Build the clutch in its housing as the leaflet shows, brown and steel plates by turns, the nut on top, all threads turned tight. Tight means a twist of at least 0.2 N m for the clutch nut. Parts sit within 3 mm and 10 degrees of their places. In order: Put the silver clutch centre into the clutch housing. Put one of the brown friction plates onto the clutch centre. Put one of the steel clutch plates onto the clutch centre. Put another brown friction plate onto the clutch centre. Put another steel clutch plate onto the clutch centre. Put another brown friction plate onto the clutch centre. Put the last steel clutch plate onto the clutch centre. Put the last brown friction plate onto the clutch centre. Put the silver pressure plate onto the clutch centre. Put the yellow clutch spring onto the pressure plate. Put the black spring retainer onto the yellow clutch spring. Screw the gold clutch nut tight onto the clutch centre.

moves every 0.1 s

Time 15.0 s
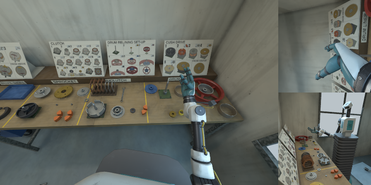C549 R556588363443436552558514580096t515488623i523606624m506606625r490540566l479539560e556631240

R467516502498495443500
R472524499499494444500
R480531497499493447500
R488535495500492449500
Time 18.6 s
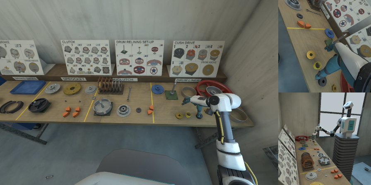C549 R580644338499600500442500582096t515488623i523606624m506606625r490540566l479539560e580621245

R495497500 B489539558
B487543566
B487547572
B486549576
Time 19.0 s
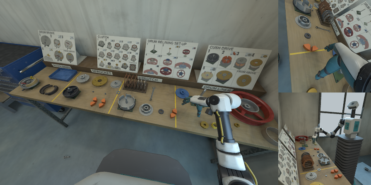C549 R581643337500600500442500582096t515488623i523606624m506606625r490540566l479539560e583621244

B485549575
B485548574
B487544567
B489539560
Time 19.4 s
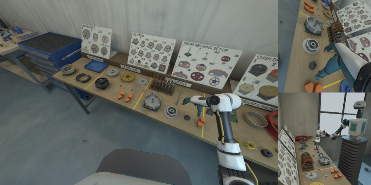C549 R582643337500600500442500582096t515488623i523606624m506606625r490540566l479539560e584621244

B491532550
B494525539
B496516524
B498507510
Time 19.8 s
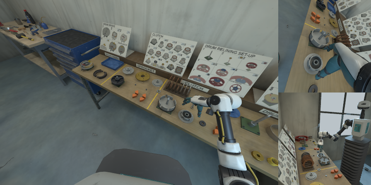C549 R582643337500600500442500582096t515488623i523606624m506606625r490540566l479539560e583620246

hold
hold
hold
hold
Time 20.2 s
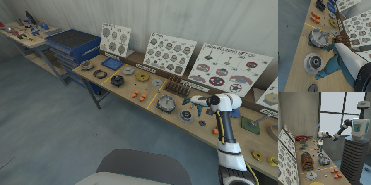C549 R581644338500600500442500582096t515488623i523606624m506606625r490540566l479539560e580620246

hold
R498504500t500501500i500496501m500499500
R500511499t500511503i500492503m500494501r500501499l500501499
R500519499t500504501i500497501m500495500r500501500l500501500
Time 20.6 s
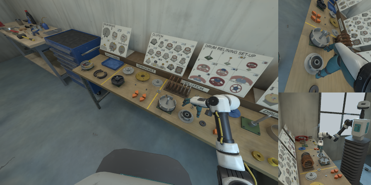C549 R581647337500600500442500582093t515493625i523600626m506603626r490540566l479539559e580621246

R499523500t500511502i500494501m500494500r500500499l500500499
R499521500t500521503i500490502m500490500r500500497l500500498
R499514500t500497499i500502499m500501500r500500501l500500501
R498507500r500500501l500500501
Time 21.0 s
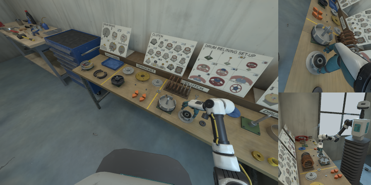C549 R581655338500600500442500582081t515501626i523597626m506598626r490540565l479539559e577623245

hold
hold
hold
R500502498500501500500t500506500i500495500m500496500
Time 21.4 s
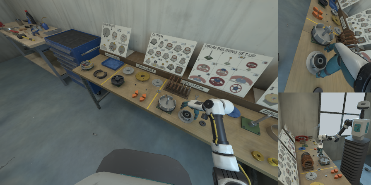C549 R581655338500600500442500582093t515493624i523600625m506601626r490540566l479539559e576623245

R500506498
R500510498t500505500i500495500m500496500
R499511499t500505500i501495500m500496500
R499510499t500506500i501495500m500495500
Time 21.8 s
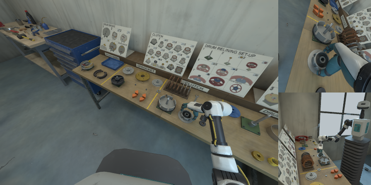C549 R581660337500600500443500582078t515501624i524593625m506595626r490540566l479539559e575624244

R499508500t500506500i500495500m500495500
R499504499500500499500t500505500i499500500m500495500
R500502499i499497501m500499500
Rt500509501i499494501m500497500r500500499l500500499
Ri500492501r500500497l500500498
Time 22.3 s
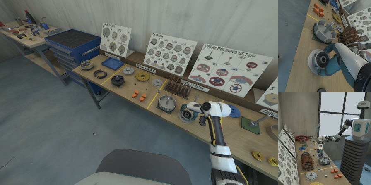C549 R582661338500600500443500582075t515504624i524594625m506594625r490540566l479539559e575624244

Rt500510501m500495500l501500497
R499501499t500511500i500491501m500494500r500500497
Rt500512500r500500497l501501498
R499501499t500513500i499490501m500493500l500501498
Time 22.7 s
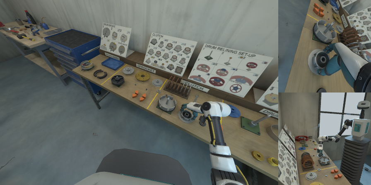C549 R582661338500600500443500582074t515505625i524594625m506593625r490540562l479540556e575624244

R499497499t500514500r500501498
R500490499500501500500t501516499i499489500m500492499r500501498l500501498
R505477499500503500500
R511465499500505500500t501508500i499493500m501497500r499501498
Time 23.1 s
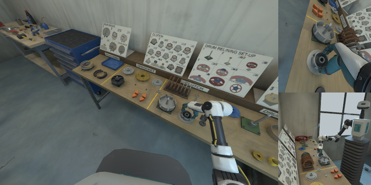C549 R582657337500600500445500583054t516517624i524585626m506587625r490541559l479541554e576623244

R521455499500509500500t500505499i500494499m500494500r499501500
R529451499500513500500t500506499i500494499m500493500
R528460499500512500500t499502500i500495500m500495500r500499507l500498506
R515479500500507500500t499501501i500496501m500496501
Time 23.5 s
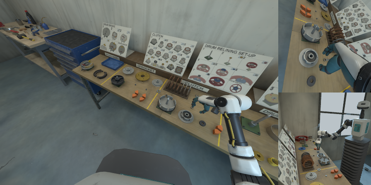C549 R593640337500600500458500591042t516522624i523578625m506580625r490541561l479540555e589616242

Rt499501501i500496501m500496501r500499505
Ri500495500m500495500
R498498500t500504500i500494500m500494500
Rt500504500i500494500m500495500
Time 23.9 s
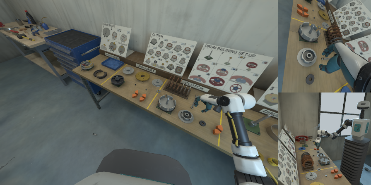C549 R594639337500600500460500591035t515523624i523572626m506575625r490540566l478539559e590615242

Rt500504500i500494500m500495500
Rt500504500i500494500m500495500
Rt500504500i500494500m500495500
Rt500504500i500494500m500495500
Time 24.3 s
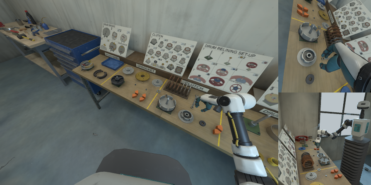C549 R594639337500600500459500591023t515528625i523564626m506568626r490540566l478539559e590615242

Rt500504500i500494500m500495500
Rt500504500i500494500m500495500
Rt500505500i500494500m500495500
Rt500505500i500493500m500494500
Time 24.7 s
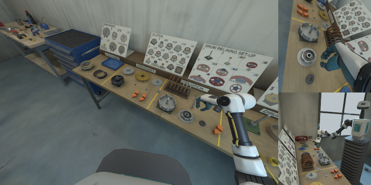C549 R594639337500600500459500591011t515534625i523557626m506562626r490540566l478539559e590615242

Rt500505500i500493500m500494500
Rt500505500m500494500
Rt500497500i500504500m500503500
Rt500483500i502521500m500514500
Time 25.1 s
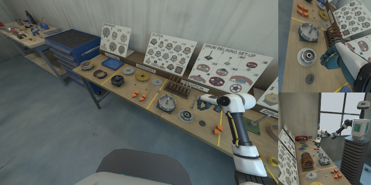C549 R594639337500600500459500591000t515538625i523550626m506556626r490540566l478539559e590615242

Rt500473500i502532500m500527500
Rt501470501i501538499m500528501
Rt500469499i499530499m500531500
Ri498521498m500521500
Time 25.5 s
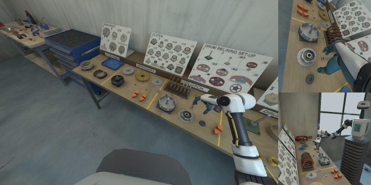C549 R594639337500600500459500591074t516503626i525593627m506591627r490540566l478539559e590615242

Rm500516498
Rt500492498
Ri500503500
Rm500501500
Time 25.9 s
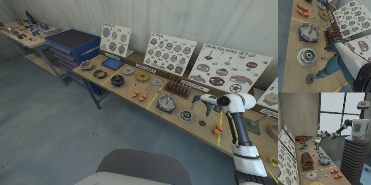C549 R594639337500600500459500591096t515488623i523604625m506606625r490540566l478539559e590615242

Rt500504501i500499500m500497500
R496502500500499500500t500508502i500495501
R491506500500497500500t500504501i500497501m500496500
R483513501500493500500
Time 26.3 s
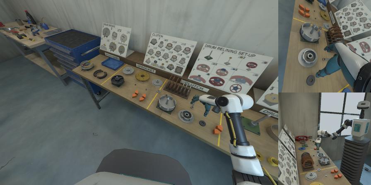C549 R592641337500600500457500590093t515494624i523601626m506602625r490540566l478539559e589616242

R476521502500490500500
R473526503500489500500t500499500
R476527502500491500500
R483522501500493500500
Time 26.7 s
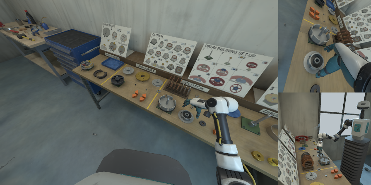C549 R582652338500600500445500583094t515492624i523601626m506602625r490540566l478539559e579622245

R490514500500496500500
R496506500
hold
hold
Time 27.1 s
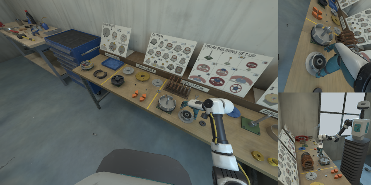C549 R581655338500600500443500582094t515492624i523601626m506602625r490540566l478539559e576623246

hold
R500503498t500504500i500496500m500494500
R500507496
R501511496t500504499i500497499m500494500
R500511497t500504499i500497499m500494500
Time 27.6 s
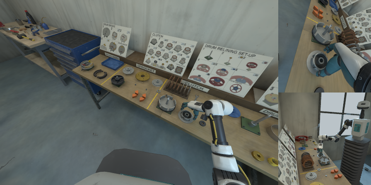C549 R581657337500600500443500582084t515497624i523596626m506596625r490540566l478539559e576624244

R499511499t500505500i500496500m500495500
R499509499t500507500i500494500m500495500
R499505500t500507500i500494500m500499500
Rt500502500i501500500
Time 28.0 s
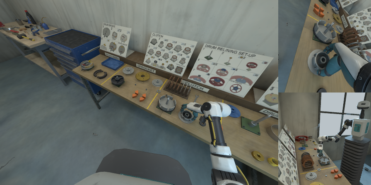C549 R582661337500600500443500582075t515502624i523592625m506592625r490540566l478539559e575624244

Rt500509501i500496501m500496500r500500499
Rt500517501i499492501m500491500r500500497l501500498
Rt501523500i499488501m500488500
Rt501522499r500500497l501501497
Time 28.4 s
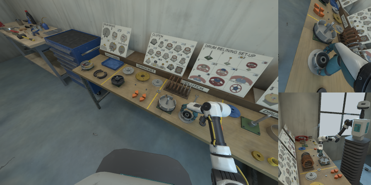C549 R582661337500600500443500582074t515504625i524592625m506592625r490540563l479539557e575624244

R499501499m500488499r500500497
R499500499l501500498
R499496499r500500497l500500498
R500490499
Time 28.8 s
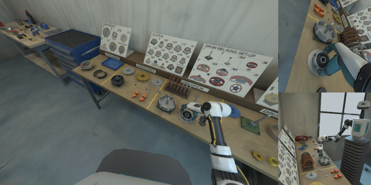C549 R582660337500600500443500582071t515505624i524592626m506591625r490540560l479540554e575624244

R504477500500502500500i499488500r500501497l500500498
R510465499500505500500t501513500i499493500m501494500l500501498
R521455500500510500500t500508499i500492499m500492500r500501499
R530450500500513500500t500508498i500491499m500491499r500502499
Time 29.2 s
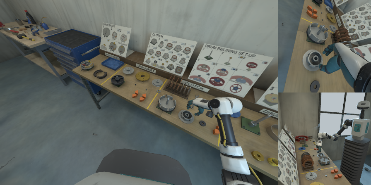C549 R588646337500600500451500587039t516524624i523578625m506578625r490541558l478541552e582620243

R528460499500512500500t499500501i501495500m500496501r500499508l501498507
R515479499500507500500t499499501i501496500m500497501
Rt499499501i500496500m500497501
Rt500503500i500495500m500495500
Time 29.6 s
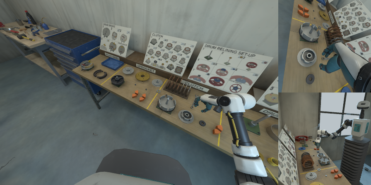C549 R594639337500600500459500591032t515525624i524572625m506572625r490540565l479539559e590615242

R498498500t500503500i500496500m500495500r500500501
Rt500503500i500496500m500495500
Rt500503500i500496500m500495500
Rt500503500i500496500m500495500
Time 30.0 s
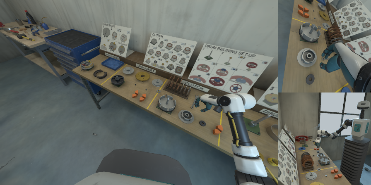C549 R594639337500600500459500591022t515529624i524566625m506566625r490540566l479539559e590615242

Rt500504500i500496500m500495500
Rt500498500i500495500m500495500
Ri500495500m500495500
Ri500495500m500495500
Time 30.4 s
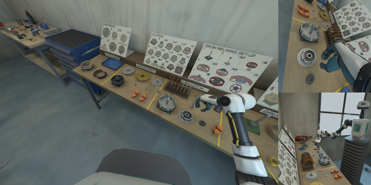C549 R594639337500600500459500591017t515528624i524561625m506560625r490540566l479539559e590615242

Ri500495500m500495500
Ri500495500m500495500
Ri500495500m500495500
Ri500495500m500495500
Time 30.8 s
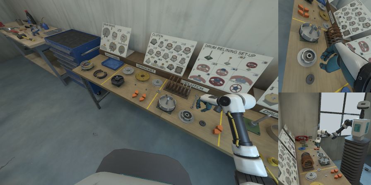C549 R594639337500600500459500591011t515528624i524554626m506553626r490540566l479539559e590615242

Rt500502500i500497500m500499500
Rt501511498i499496498m500496498r500500499l500501499
Rt500505500i500498500m500499500r500501500l500501500
Rt499504500m500499500l500500501
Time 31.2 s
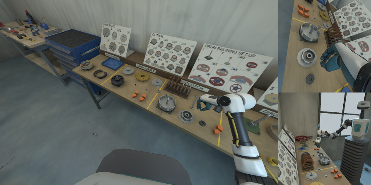C549 R594639337500600500459500591001t516534624i524551625m506550625r490540566l479539559e590615242

Rt499502501r500500501
Rt500494500i500514500m500515500
Rt500481500i501525500m500527500
Rt501475501i501531501m500532501
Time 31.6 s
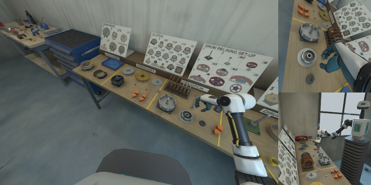C549 R594639337500600500459500591032t515523624i525569626m506571625r490540567l479539560e590615242

Rt500465500i500529501m500530501
Rt500472499i499531498m500528500
Rm500520499
Rt500491498m500511499
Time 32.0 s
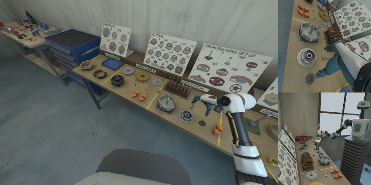C549 R594639337500600500459500591096t515491624i524605625m506604626r490540567l479539560e590615242

hold
hold
R495502500500498500500t500505501i500499500
R489508501500496500500t500511503i500497501m500497500r500500499l500500499
R480517502500493500500t500503501i500497501m500496500
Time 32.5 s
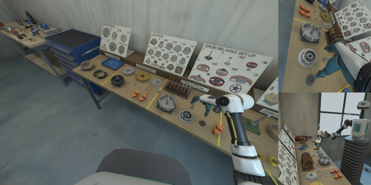C549 R592640337500600500456500590096t515493624i524604625m506605626r490540566l479539560e588616243

R475523502500490500500t500505501i500495501m500498500
R474527502500489500500t500511502i500493502m500496501r500500497l500501498
R479526502500491500500t500502500i500499500m500498500r499500500l501500500
R486519501500495500500t500494498i500502499m500499499r500500501l500500501
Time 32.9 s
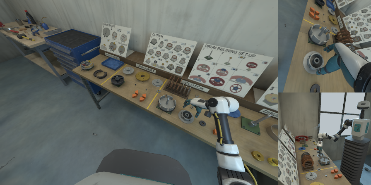C549 R583651338500600500444500583083t515501626i524598627m506600626r490540564l479539558e579622245

R492511500500497500500t500491498m500501499r500500502
R496504500
Ri500501500
hold
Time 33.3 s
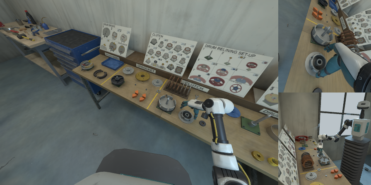C549 R581655338499600500442500582094t515492624i524601625m506601625r490540566l478539560e576623246

hold
R500503497501500499500t500505500i500495500m500495500
R501507494
R502511494500501499500t500505500i500496500m500495500
R501511496t500505500i500496500m500495500
